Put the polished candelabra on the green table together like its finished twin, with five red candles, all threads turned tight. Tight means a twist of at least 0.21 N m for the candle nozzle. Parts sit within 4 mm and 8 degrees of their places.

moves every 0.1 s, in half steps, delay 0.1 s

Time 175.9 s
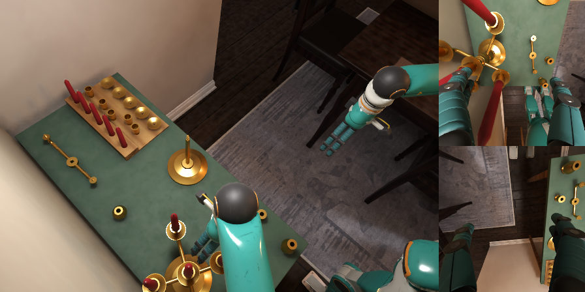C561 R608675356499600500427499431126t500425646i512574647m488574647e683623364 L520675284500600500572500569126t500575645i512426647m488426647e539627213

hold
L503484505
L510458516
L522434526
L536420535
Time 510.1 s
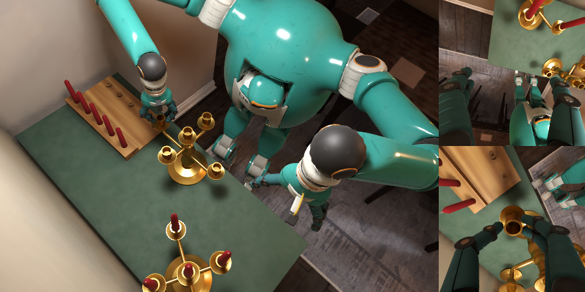C561 R473703380500600500588500548030t500477646i512523647m488523647e438619442 L551644294500600500414500552126t500575645i512426647m488426647e617617308

R501500498498398499500
R501500498500396500500
R500500500500396500500
R501500498500398500500e500502497
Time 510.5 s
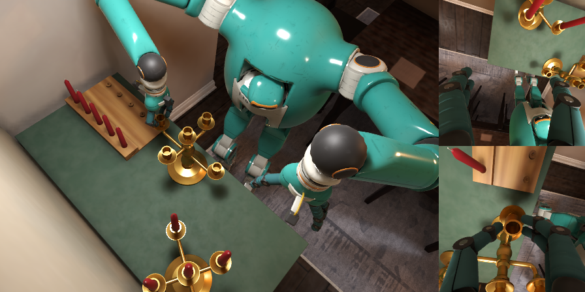C561 R473703380500600500538500592030t500476645i512523646m488523647e438619441 L551643294500600500414500552126t500575645i512426647m488426647e617617308

R503500500500398500500
R503500500500396500500
R502500501500396500500e499500502
R502500501498396499500
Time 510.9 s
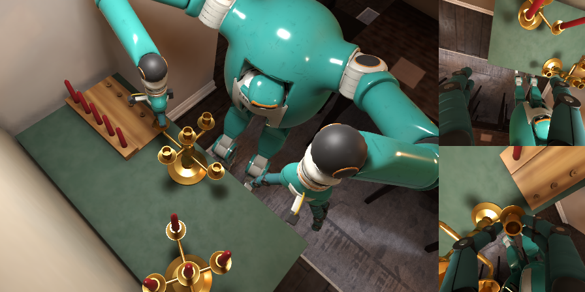C561 R474703380500600500453500588030t500476645i512523646m488523647e438620441 L551643294500600500414500552126t500575645i512426647m488426647e617617308

R502500501498398499500
R502498501500398500500e500500500
R500500503500396500500
R499500502500396500500
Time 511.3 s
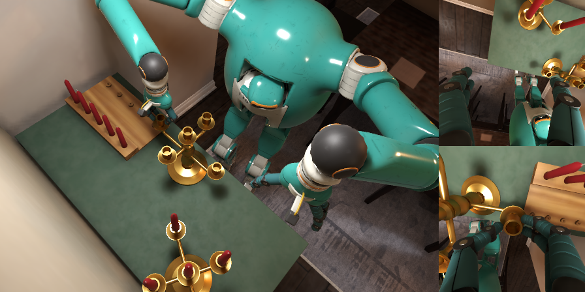C561 R474703380500600499405500530030t500476645i512523646m488523647e437621442 L551643294500600500414500552126t500575645i512426647m488426647e617617308

R500502503501398498500e499502502
R500498500500398500500
R500498500498396499500
R500500503498396499500
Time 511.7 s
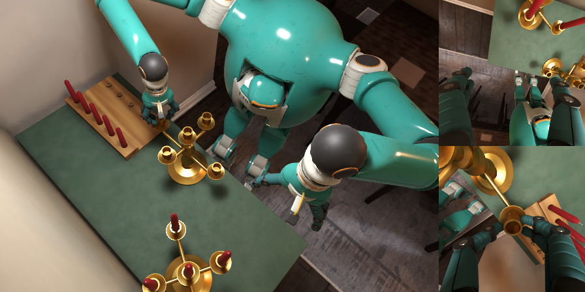C561 R474703380500600499411500455030t500476645i512523646m488523647e437622442 L551643294500600500414500552126t500575645i512426647m488426647e617617308

R499500502500398500500e500500500
R499500502500398500500
R499500502500396500500
R497498500500396500500e499500504
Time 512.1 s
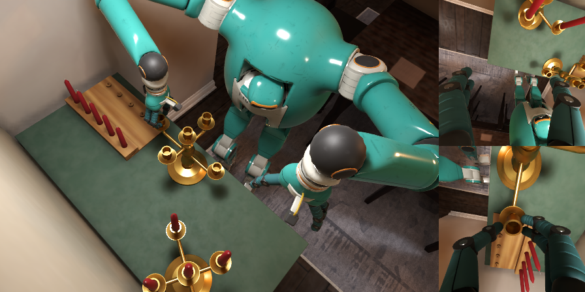C561 R474703381500600499468499405030t500476645i512523646m488523647e437622443 L551644294500600500414500552126t500575645i512426647m488426647e617618308

R497502500500396500500
R498502499500404500500
R500502500501440498500
R500498500500478500500
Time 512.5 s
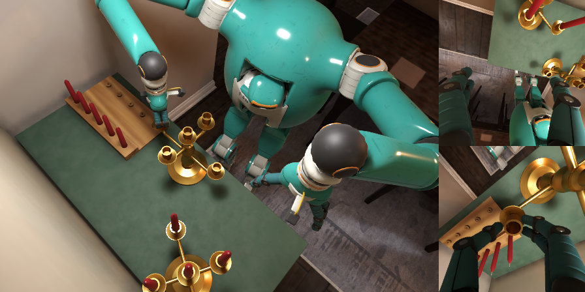C561 R473703381500600500539500408030t500476645i512523646m488523647e436623443 L551643294500600500414500552126t500575645i512426647m488426647e617617308

hold
hold
hold
hold
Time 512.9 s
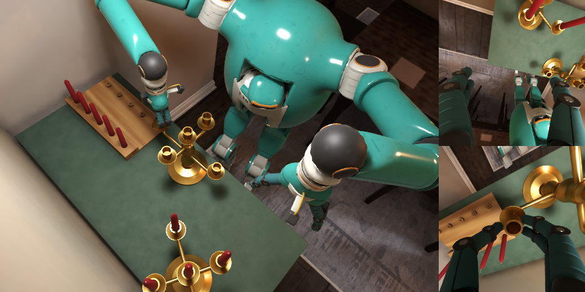C561 R473703381500600499543499409030t500476645i512523646m488523647e436623443 L551643294500600500414500552126t500575645i512426647m488426647e617617308

R500502500
R500504500
hold
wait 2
R500500500500502500500t500504500i500496500m500494499
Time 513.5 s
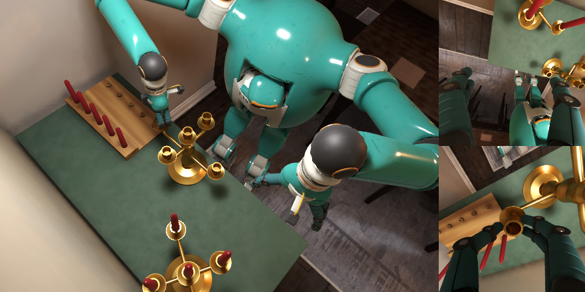C561 R473703381500600499542499409030t500476645i512523646m488523647e436623443 L551643294500600500414500552126t500575645i512426647m488426647e617617308

hold
R500500500500506500500t500504500i500496500m500494499
R500500500500516500500t500504500i500496500m500500499e504492495
R500500500500550500500t500499500i500499500m500501500
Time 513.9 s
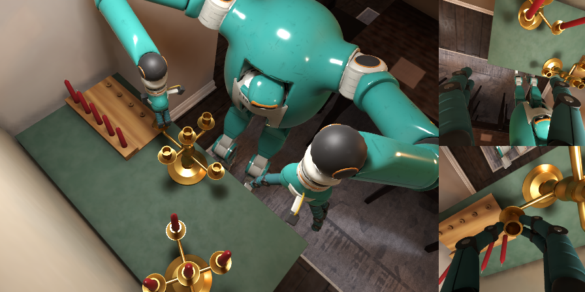C561 R474703381500600499539499408023t500480645i512520646m488520647e436623443 L551643294500600500414500552126t500575645i512426647m488426647e617617308

R500500500500584500500t500504499i500498499m500495499
R501500498500600500500t500508497i500495498m500492498
R501500498500602500500t500506498i500497499m500494499e501494498
R501500498500602500500t500506498i500496499
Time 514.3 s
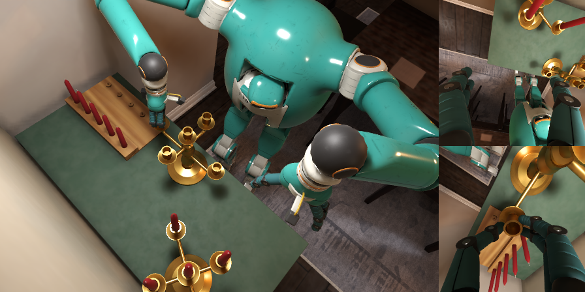C561 R474704381500600499469500405022t500480645i512519646m488519646e437622442 L551643294500600500414500552126t500575645i512426647m488426647e617617308

R501498498500604500500t500508497m500494498
R501500498500604500500i500495499m500493498
R501500498500602500500t500509497m500492498e501494498
R501498498502602501500t500510496i500493498m500492497
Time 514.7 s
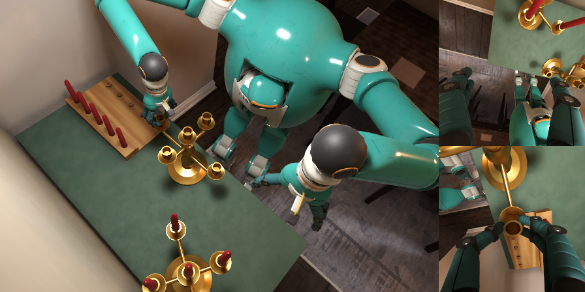C561 R474704381500600499416500446021t500481645i512519646m488519646e437622442 L551643294500600500414500552126t500575645i512426647m488426647e617617308

R500498497502604501500
R500500497500604500500t500511496m500491497e501494498
R498498499500602500500
R498498499500602500500t500512496i500492497m500490497
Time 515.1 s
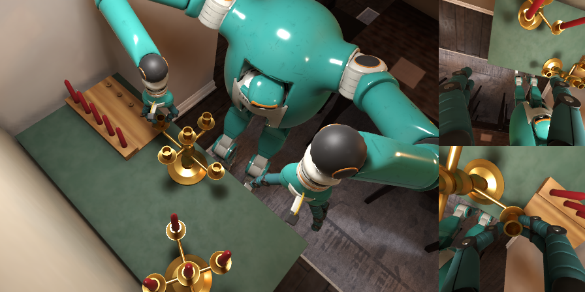C561 R474703380500600500404500529021t500481645i512518646m488519646e437621441 L551643294500600500414500552126t500575645i512426647m488426647e617617308

R498500499500604500500
R498498499500604500500e503492500
R498498499502604501500
R498498499502602501500
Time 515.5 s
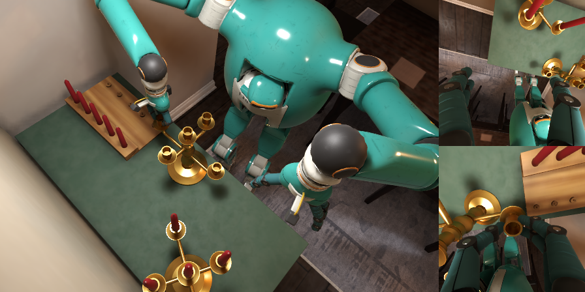C561 R474703380500600500453500588020t500481645i512518646m488519646e438620441 L551643294500600500414500552126t500575645i512426647m488426647e617617308

R497498500500602500500
R497498500500604500500e503496500
R499498502502604501500
R499498502502602501500
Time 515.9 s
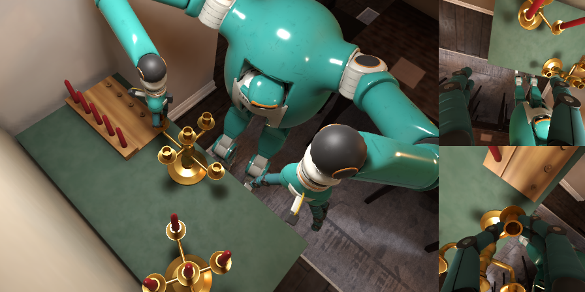C561 R473704380501600500519500598020t500481645i512518646m488519646e438620441 L551643294500600500414500552126t500575645i512426647m488426647e617617308

R499498502500602500500e503496500
R499498502500602500500
R499498502502604501500
R499498502502604501500e502492501
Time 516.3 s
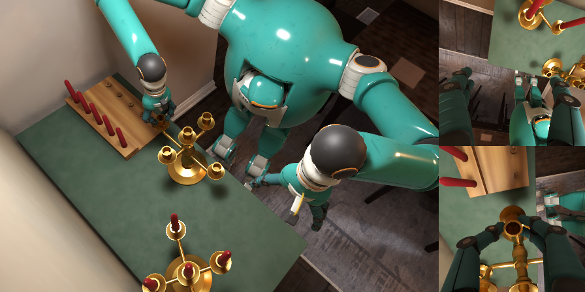C561 R473704380500600500587500549020t500481645i512518646m488519647e438619441 L551643294500600500414500552126t500575645i512426647m488426647e617617308

R500498503500602500500
R500498503500602500500
R500498503502604501500e501494498
R502498501502604501500
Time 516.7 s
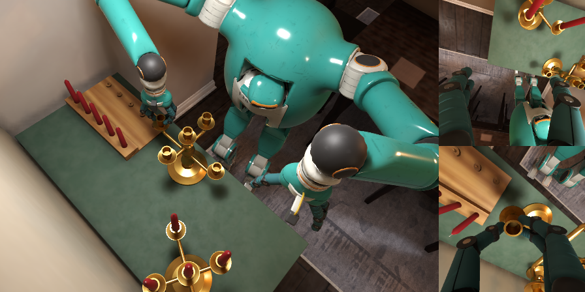C561 R473704381500600500597500474020t500481645i512518646m488519647e438618442 L551643294500600500414500552126t500575645i512426647m488426647e617617308

R502498501500596500500
R502498501500560500500
hold
R500498500
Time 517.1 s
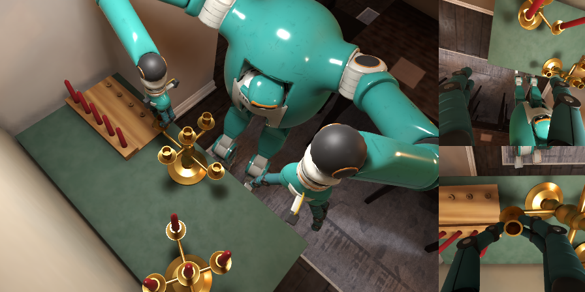C561 R473704381500600500575500434020t500481645i512518646m488519647e438618442 L551643294500600500414500552126t500575645i512426647m488426647e617617308

R500498500500500500500
hold
Rt500509497i500493498m500492498
R500498500500496500500t500503499i500498499m500497499
R500498500500486500500t500499500i500501500m500501500
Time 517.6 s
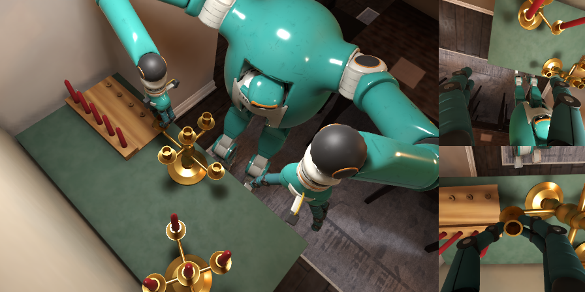C561 R473704381500600500576500435021t500481645i512519646m488519647e438618442 L551643294500600500414500552126t500575645i512426647m488426647e617617308

R500498500500450500500t500498500i500502500m500502500e501496498
R498498499500412500500t500497500i500503500m500503500
R498500499498394499500
R498502499498392499500e500502500
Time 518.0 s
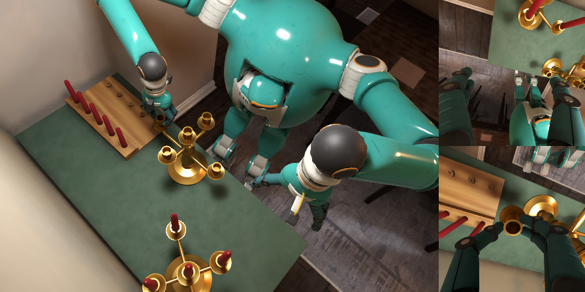C561 R473703380500600499599500485027t500478645i512522646m488522647e438618442 L551643294500600500414500552126t500575645i512426647m488426647e617617308

R498500499500392500500t500499500
R501500498500392500500t500499500
R501500498500392500500
R501500498500392500500e498502499
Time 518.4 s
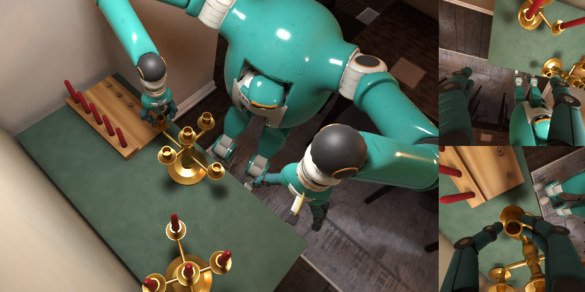C561 R473703380500600500585500553029t500477646i512522646m488523647e438619442 L551643294500600500414500552126t500575645i512426647m488426647e617617308

R501500498500392500500
R501500498500392500500
R503500500500392500500e500500497
R503500500498390499500
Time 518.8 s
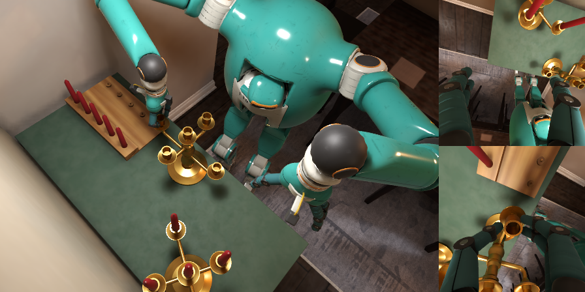C561 R473703380500600500510500600029t500476646i512522646m488523647e438620441 L551643294500600500414500552126t500575645i512426647m488426647e617617308

R503500500498390499500
R500498500500392500500e499502502
R502500501500392500500
R502500501500392500500
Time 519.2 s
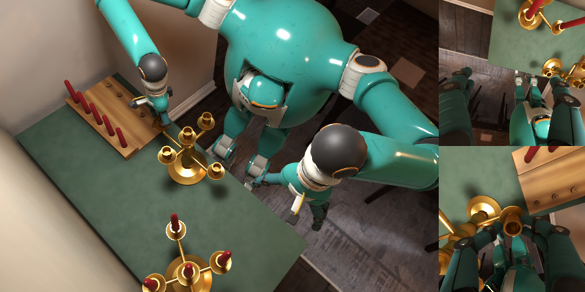C561 R474703380500600499433501575029t500476646i512522646m488523647e437620441 L551643294500600500414500552126t500575645i512426647m488426647e617617308

R502502501500392500500e499500502
R502500501500400500500
R502498501500438500500
R500500500501478498500
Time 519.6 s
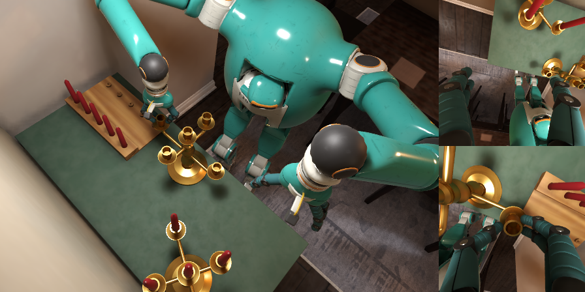C561 R474703380500600500401500517029t500476646i512522646m488523647e437621441 L551643294500600500414500552126t500575645i512426647m488426647e617617308

hold
R500500500500500500500
Rt500504500i500496500m500495500
Rt500505500
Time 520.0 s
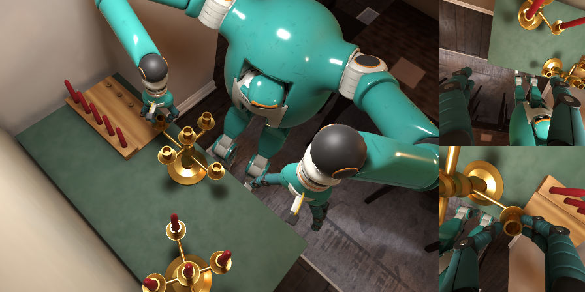C561 R474703380500600500401500515028t500477645i512522646m488522647e437621441 L551643294500600500414500552126t500575645i512426647m488426647e617617308

R500500500500504500500t500505500i500495500m500494500
R500500500500508500500t500502500i500499500m500499500
R500500500500516500500t500505498i500497499m500495498
R500500500500550500500t500510496i500494498m500492497
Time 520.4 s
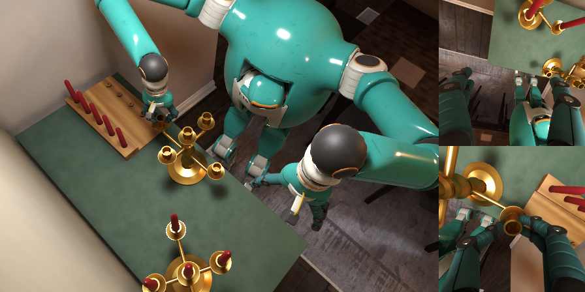C561 R474703380500600500402500522022t500480646i512519647m488520647e437621441 L551643294500600500414500552126t500575645i512426647m488426647e617617308

R498500499500588500500t500513495i500490497m500489496e502492501
R498500499500604500500
R498500499500606500500t500513495m500489496
R498500499500606500500
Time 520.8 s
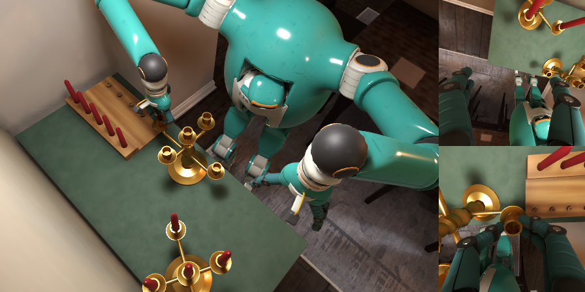C561 R474703380501600500441501580020t500481645i512518646m488519647e437620441 L551643294500600500414500552126t500575645i512426647m488426647e617617308

R499500502502608501500e501496498
R499500502502608501500
R499500502502606501500
R499498502500606500500e504492498
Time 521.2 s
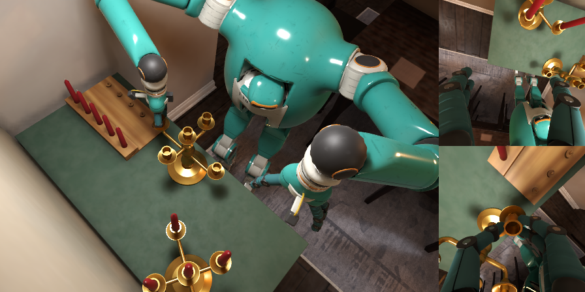C561 R474703380500600500517500599020t500481645i512518646m488518646e437620441 L551643294500600500414500552126t500575645i512426647m488426647e617617308

R499498502500608500500
R499498502500608500500
R499498502502600501500
R500500500502562501500
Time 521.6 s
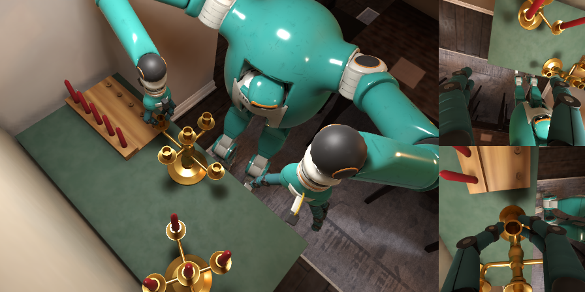C561 R473703380500600500582500557020t500481645i512518646m488519646e438619441 L551643294500600500414500552126t500575645i512426647m488426647e617617308

R500500500500522500500
hold
hold
Rt500521491i500485494m500483494
R500498500500502500500t500531483i500477489m500475489
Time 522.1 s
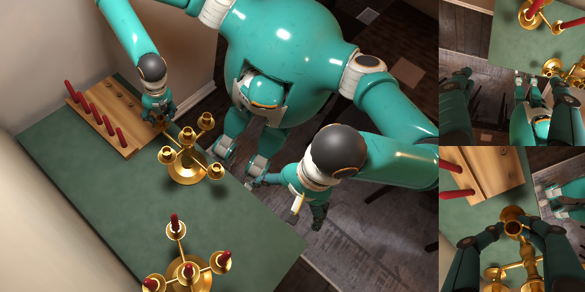C561 R473704380500600500587500550020t500481645i512518646m488518646e438619441 L551643294500600500414500552126t500575645i512426647m488426647e617617308

R500498500500506500500t500531483i500476489m500474489
R502498501500510500500i500476489
R502498501500516500500t500531483
R502498501500524500500e503490500
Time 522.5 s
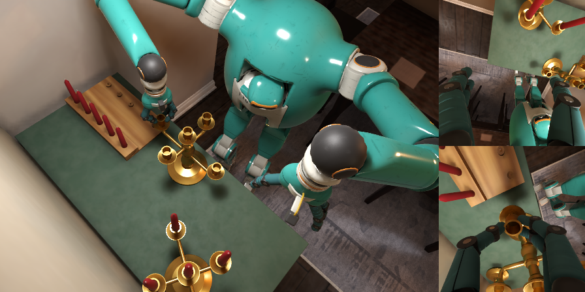C561 R473704380500600500590500544018t500482645i512518646m488518646e438619441 L551643294500600500414500552126t500575645i512426647m488426647e617617308

R500498500500530500500
R500498500500534500500
R502498501500534500500
R502498501500532500500
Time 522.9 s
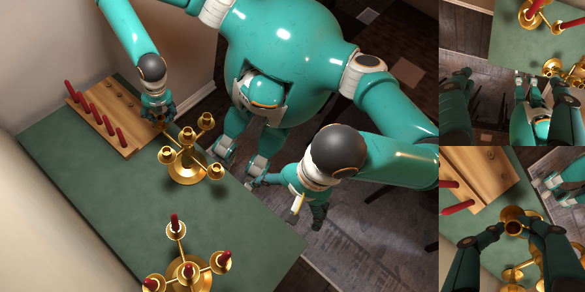C561 R473704380501600499598500522018t500482645i512518646m488518646e438618441 L551643294500600500414500552126t500575645i512426647m488426647e617617308

R502498501500532500500
R502498501502534501500
R500498500502530501500
R501498498500520500500
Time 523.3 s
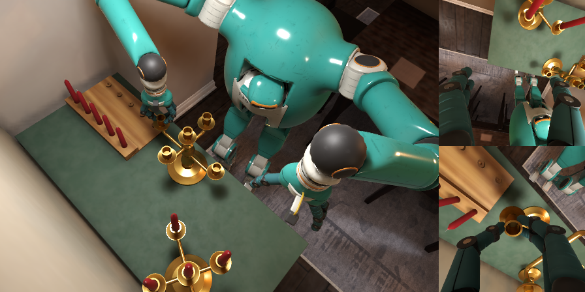C561 R473704381500600500600500499018t500482645i512516646m488518647e438618441 L551643294500600500414500552126t500575645i512426647m488426647e617617308

R500498497499514502500
R500498497499512502500i500479491m500473488
R501498496500512500500
R501498496500512500500
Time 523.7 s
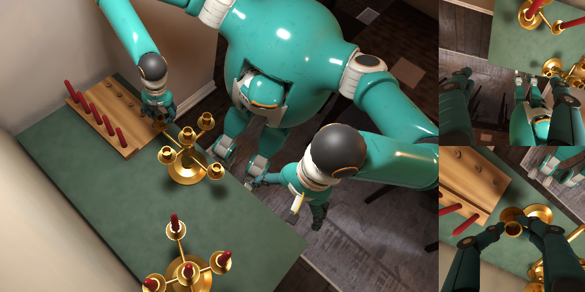C561 R473704381500600500600500490018t500482645i512515646m488519647e438618442 L551643294500600500414500552126t500575645i512426647m488426647e617617308

R501498496500512500500
R501498496500512500500
R500498494498512499500
R500498494497512500500
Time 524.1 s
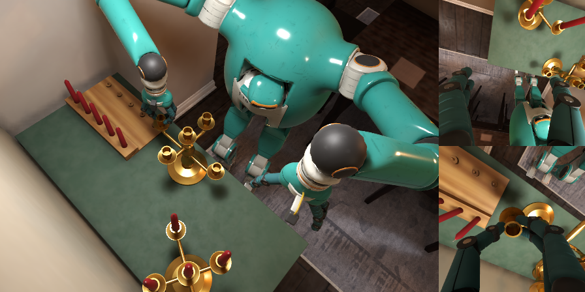C561 R473704381501600500599499483017t500482645i512514646m488519647e438619442 L551643294500600500414500552126t500575645i512426647m488426647e617617308

R500498494499514502500
R500498494500514500500
R500498494500512500500
R500498494499512502500
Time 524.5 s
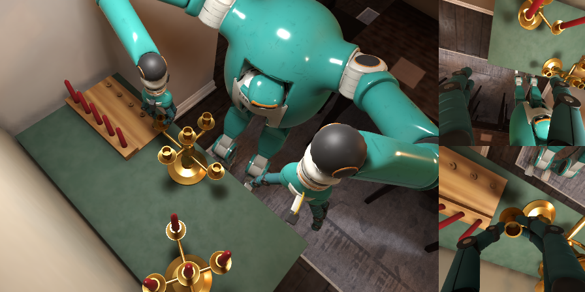C561 R473704381501600500597499475017t500482645i512514646m488519647e438619442 L551643294500600500414500552126t500575645i512426647m488426647e617617308

R500500500500498500500
hold
hold
hold
